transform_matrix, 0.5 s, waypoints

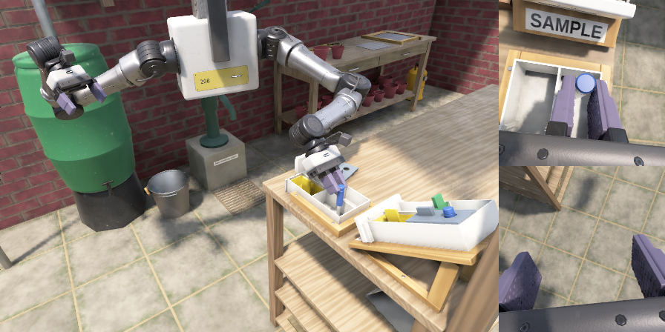R 273 -447 307, 49 42 -76, 68 -73 4, 94. L 676 151 106, 72 19 -66, 24 -97 -1, 17. Base. Camera 1256 -259 624, -81 24 -54, 32 95 -6
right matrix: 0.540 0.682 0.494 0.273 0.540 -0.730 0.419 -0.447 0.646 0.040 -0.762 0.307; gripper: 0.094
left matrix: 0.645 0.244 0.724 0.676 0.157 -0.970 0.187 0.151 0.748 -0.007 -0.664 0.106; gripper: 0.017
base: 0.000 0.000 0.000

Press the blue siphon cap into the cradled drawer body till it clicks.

left matrix: 0.645 0.244 0.724 0.676 0.157 -0.970 0.186 0.151 0.748 -0.006 -0.664 0.094; gripper: 0.000
